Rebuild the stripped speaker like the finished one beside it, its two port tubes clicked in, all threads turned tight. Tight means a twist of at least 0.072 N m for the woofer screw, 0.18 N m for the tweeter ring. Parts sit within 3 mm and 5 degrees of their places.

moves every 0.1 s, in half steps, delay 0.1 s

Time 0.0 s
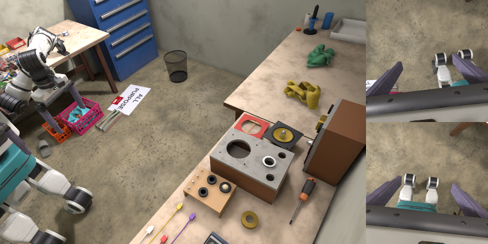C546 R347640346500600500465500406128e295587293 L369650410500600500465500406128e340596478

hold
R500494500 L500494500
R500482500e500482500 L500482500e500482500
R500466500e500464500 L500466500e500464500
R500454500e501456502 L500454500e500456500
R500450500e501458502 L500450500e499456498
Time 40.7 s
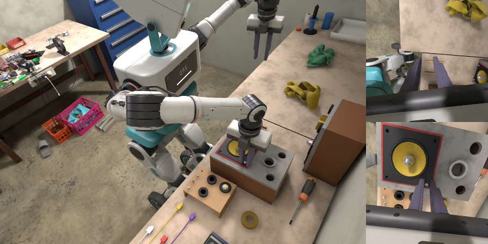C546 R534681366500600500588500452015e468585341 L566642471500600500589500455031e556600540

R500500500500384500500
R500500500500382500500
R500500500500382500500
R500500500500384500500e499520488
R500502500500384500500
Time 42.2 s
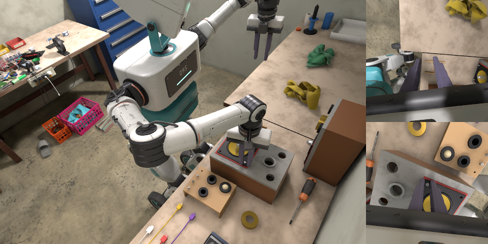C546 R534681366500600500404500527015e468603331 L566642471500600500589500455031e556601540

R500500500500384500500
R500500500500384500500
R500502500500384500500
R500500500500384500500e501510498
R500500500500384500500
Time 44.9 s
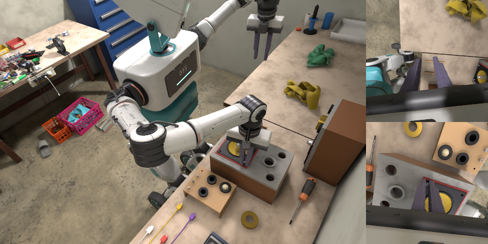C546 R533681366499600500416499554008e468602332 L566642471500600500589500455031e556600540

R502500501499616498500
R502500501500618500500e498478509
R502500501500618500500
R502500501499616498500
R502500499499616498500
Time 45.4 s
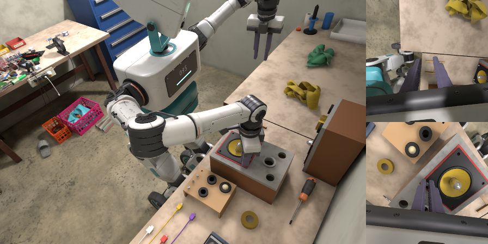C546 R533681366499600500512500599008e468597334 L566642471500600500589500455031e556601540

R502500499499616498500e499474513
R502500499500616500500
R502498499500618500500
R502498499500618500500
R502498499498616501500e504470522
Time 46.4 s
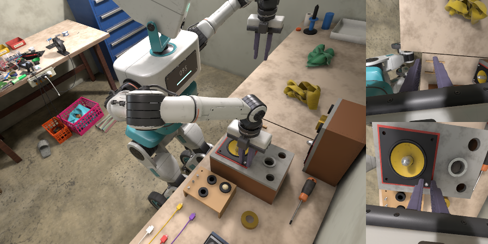C546 R534681366500600500574500432018e469584342 L566642471500600500589500455031e556600540

R498502501500390500500
R500500500500382500500e497522482
R500500500500382500500
R500500500500384500500
R500500500500384500500
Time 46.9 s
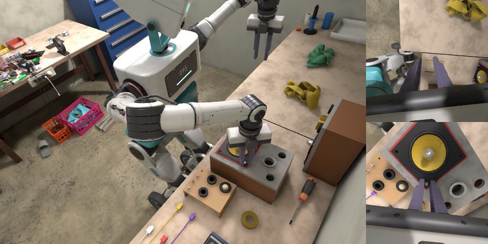C546 R534681366500600500598500518015e468590338 L566642471500600500589500455031e556600540

R500500500500384500500
R500500500500384500500e497520488
R500500500500382500500
R500500500500382500500
R500500500500384500500e498516492
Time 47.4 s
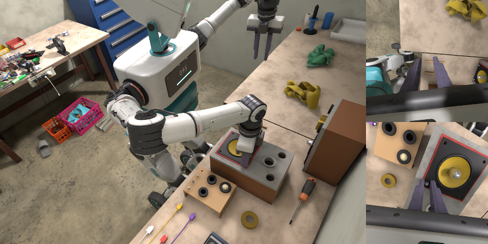C546 R534681366500600500527500596015e468596334 L566642471500600500589500455031e556601540

R500500500500384500500
R498500501500384500500
R500502500500384500500
R500500500501382502500e500516494
R502500499500382500500
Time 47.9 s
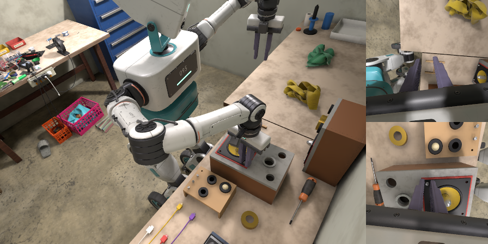C546 R533681366500600500425500566015e468602332 L566642471500600500589500455031e556601540

R500500500500384500500e501514496
R498502501501384502500
R500500500500384500500e501510498
R500500500500384500500
R500498500500382500500
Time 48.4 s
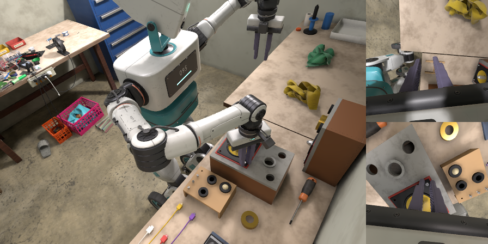C546 R533681366500600500408500461015e468606330 L567642471500600500589500455031e556600540

R500500500500382500500
R500500500500384500500e499508498
R500502500500384500500
R502500499500392500485
R500500500500434500500
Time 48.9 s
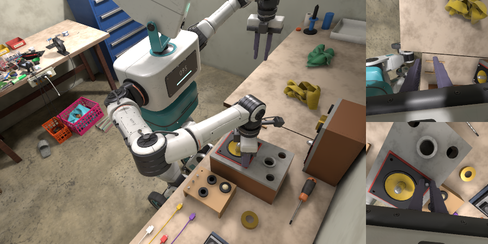C546 R533681366500600500496500400015e468609329 L566642471500600500589500455031e556601540

R500500500498476501500
hold
R500500500500500500500
hold
hold
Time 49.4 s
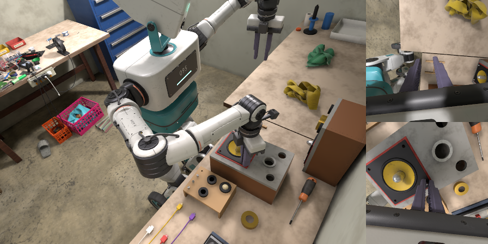C546 R534681366500600500526500403008e468610329 L566642471500600500589500455031e556601540

hold
R500500500500550500500
R500500500500600500500e501486504
R500500500500616500500
R500500500500616500500
R500500500500616500500e501486504
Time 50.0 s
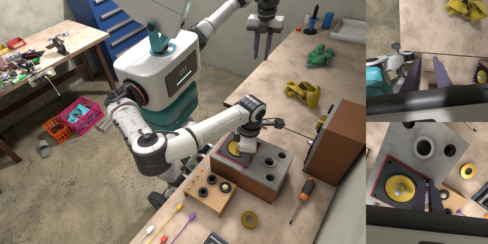C546 R534681366500600500466500406008e468608330 L566642471500600500589500455031e556600540

R501500502500618500500
R501500502500618500500
R501500502500616500500e499484504
R501500502500616500500
R501500502500616500500
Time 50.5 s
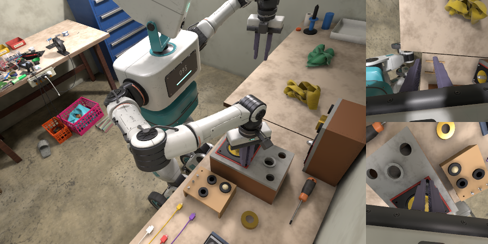C546 R533681366500600500401500489008e468605331 L566642471500600500589500455031e556600540

R502500501500616500500e500484506
R502500501499618498500
R502500501499618498500
R502500501499616498500e500480506
R502500501499616498500
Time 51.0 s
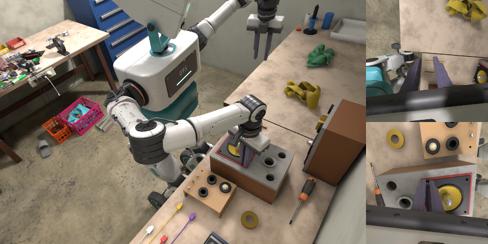C546 R533681366499600500448500585008e468601332 L566642471500600500589500455031e556601540

R502500501499616498500
R502500501500616500500e501480510
R502500501500618500500
R502500499499618498500
R502500499499616498500e500474515
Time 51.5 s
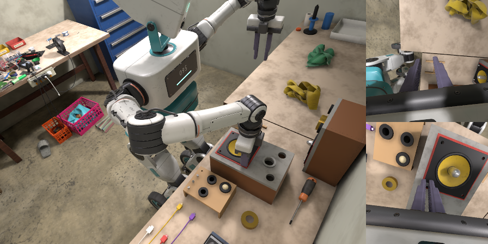C546 R533681366499600500554500584008e468595335 L566642471500600500589500455031e556600540

R502500499500616500500
R502500499500616500500
R502498499498616501500
R502498499498618501500
R502498499500618500500e504468524
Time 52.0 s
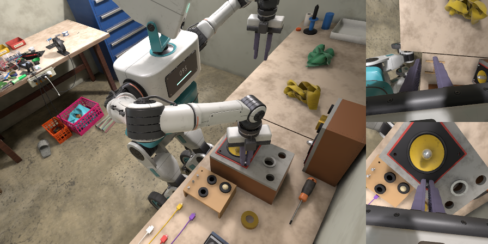C546 R533681366500600500599500488008e468589339 L566642471500600500589500455031e556601540

R502498499500608500510
R502498499500566500500
R500498500500522500500
hold
R498502501498500501500
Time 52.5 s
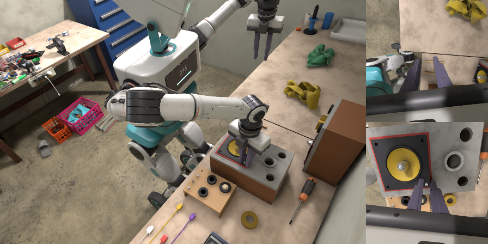C546 R534681366500600501564500423018e469583343 L567642471500600500589500455031e556600540

hold
R500500500
hold
hold
R500486500500494500500
R496474499500482500500
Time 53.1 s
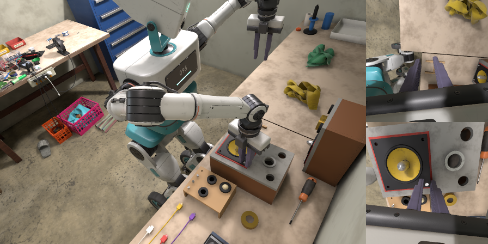C546 R534681366500600500564500423018e469583343 L566642471500600500589500455031e556600540

R475470500500450500500
R452474500500418500500
R440482499500402500500
R434492499501396502500
R432500499501394502500
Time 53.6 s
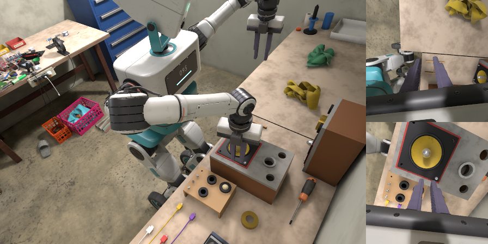C546 R525674366501600500595499470018e459583337 L566642471500600500589500455031e556600540

R432504499501394502500
R432508501501392502500e445522471
R432512501501392502500e445524473
R434516501500394500500e445530473
R436524500501394502500e450534476
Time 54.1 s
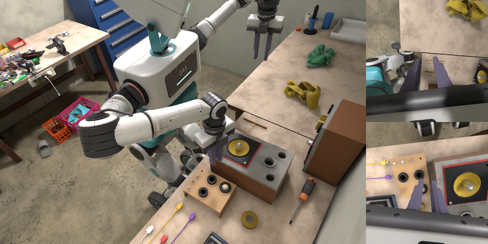C546 R506676366500600500575500567018e443589328 L566642471500600500589500455031e556601540

R442536499501394502500e459538480
R451546501501394502500e468538481
R465552501500398500500e482534486
R477554500500406500500
R487542499501428502500
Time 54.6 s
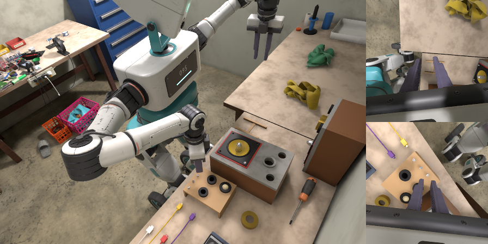C546 R491687366500600500483500599018e433599323 L566642471500600500589500455031e556600540

R496528499500454500500
R500514500500478500500
hold
hold
R500508500
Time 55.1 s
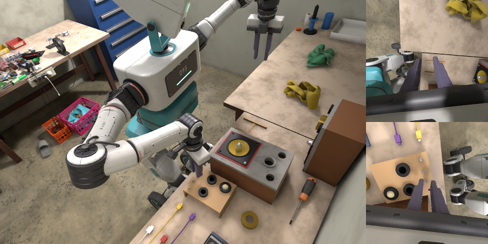C546 R489693366500600500447500585018e433604321 L566642471500600500589500455031e556600540

R499518498500502500500
R500524500
R500520500
R500512500
hold
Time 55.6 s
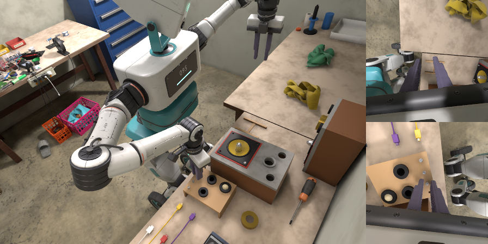C546 R489698366500600500447500585018e435606321 L566642471500600500589500455031e556600540

hold
R500500500500500500482
hold
hold
hold
hold
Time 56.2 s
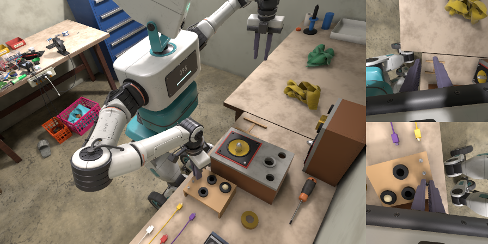C546 R489698366500600500447500585008e435606321 L566642471500600500589500455031e556600540

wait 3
R500486500500498500500
R500468500500490500500
R503452503500458500500e489476505
R508442506500424500500e494470508
R516436514500406500500
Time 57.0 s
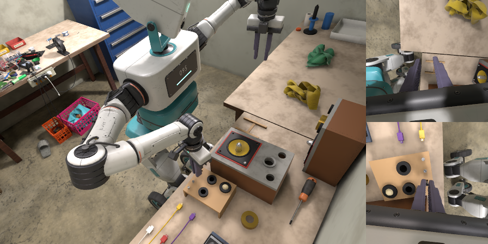C546 R490692366500600500435500576008e433603321 L566642471500600500589500455031e556600540

R527438524500398500500
R535446532500396500500
R541456539501396502500e558474516
R547466544501396502500e567478520
R552474546500394500500e572490520
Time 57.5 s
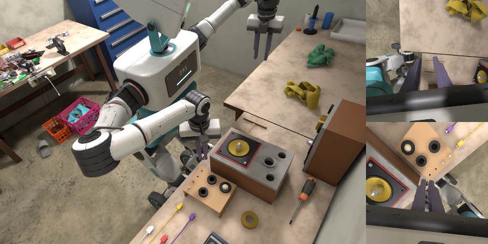C546 R497676373500600500400500491008e442596325 L566642471500600500589500455031e556600540

R554482550501394498500e573496524
R554488550502396499500e573500526
R556492549500396500500e574508528
R556496549499396498500e572514531
R554500550501396498500e566516532
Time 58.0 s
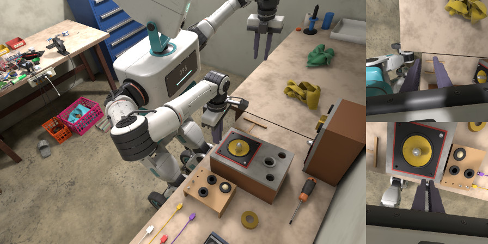C546 R513671387499600500455499411008e463595332 L566642471500600500589500455031e556600540

R554504550502396499500e565520535
R552512546500402500500e561524534
R544520540499412498500e552526532
R527522526501436498500e532522519
R513522511501464498500
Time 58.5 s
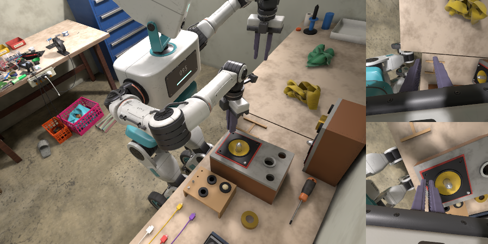C546 R527673400499600500546500411008e481601341 L567642471500600500589500455031e556600540

R504514501499484498500
R500504500500496500500
hold
hold
hold
R498504501
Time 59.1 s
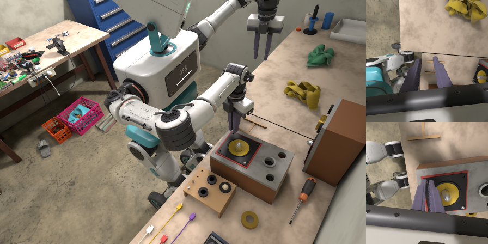C546 R528676401500600500561500420008e483603342 L566642471500600500589500455031e556600540

R498506501
R498508501
R500510500
R499512498
R500512500
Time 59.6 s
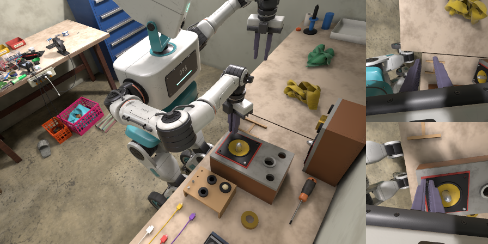C546 R528678402500600500561500420008e483604342 L566642471500600500589500455031e556600540

R500512500
R500510500
R500510500
R500510500
R500500500
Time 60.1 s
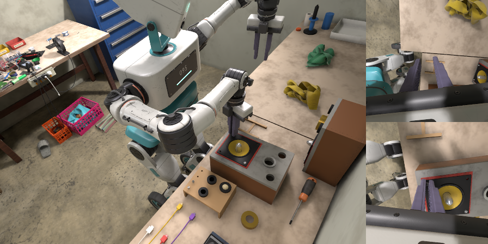C546 R528681401500600500560500420008e483606342 L566642471500600500589500455031e556600540

hold
hold
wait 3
R500500500500550500500
R500500500500598500500
R500500500500612500500e498478507
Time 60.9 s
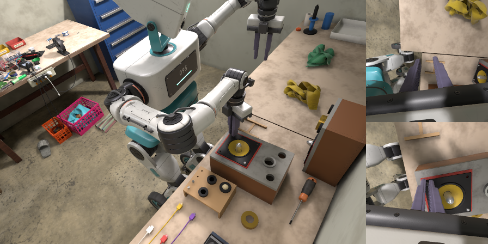C546 R528681401500600500547500412008e483605342 L566642471500600500589500455031e556600540

R502500499500614500500
R502502499500616500500
R502502499500616500500
R502502501500616500500e499474511
R502502501500616500500
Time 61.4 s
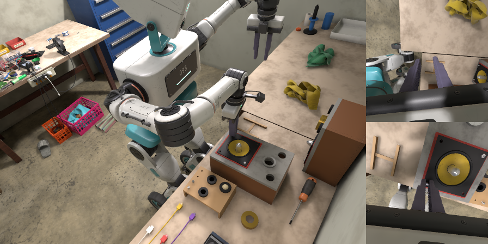C546 R528681401500600500443500418008e482600343 L566642471500600500589500455031e556600540

R502502499500616500500
R502502499500616500500e497474513
R502500501500616500500
R502500501500616500500
R502500501499616498500
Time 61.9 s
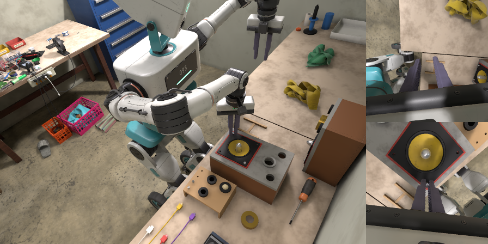C546 R528681401500600500401499515008e481593346 L566642471500600500589500455031e556600540

R502500501498614499500e495466522
R502500501500614500500
R502500501500616500500
R502500501499616498500e495464526
R502500501499616498500
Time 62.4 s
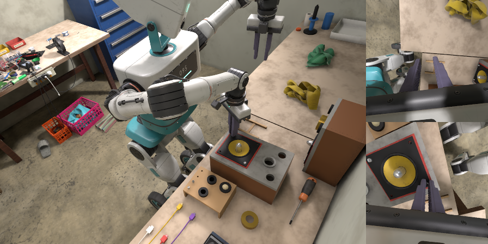C546 R528681401499600500470500595008e480585351 L566642471500600500589500455031e556601540

R502500501500616500500
R502500501500616500500e495462536
R502500501500616500500
R502500501498614499500
R502500501498614501500
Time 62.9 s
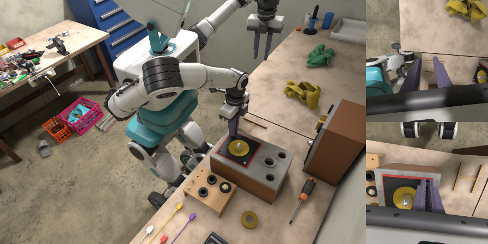C546 R528681401500600501572500569008e479575360 L566642471500600500589500455031e556600540

R502500501500616500510
R502500501500616500507
R502500501498600501500
R502500501498516499500
R502500501499428498500
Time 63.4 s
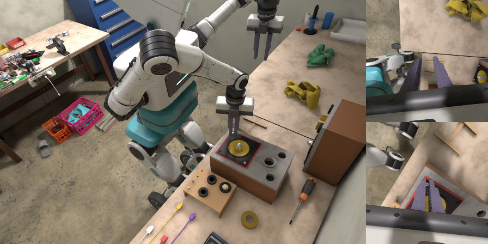C546 R528681401499600500595501470008e477567373 L566642471500600500589500455031e556600540

R498502499500392500500
R498500499500384500500
R500500500500384500500
R500500500500384500500
R500500500500384500500e505532465
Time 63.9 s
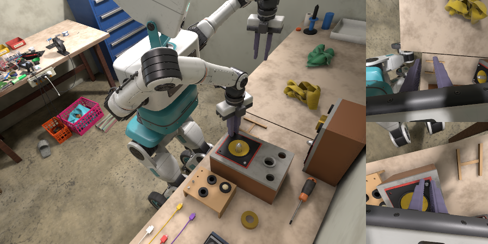C546 R528681402500600500582500558015e478574361 L566642471500600500589500455031e556600540

R500500500500386500500
R500500500500386500500
R500500500500384500500
R500500500500384500500e507532478
R500500500500386500500
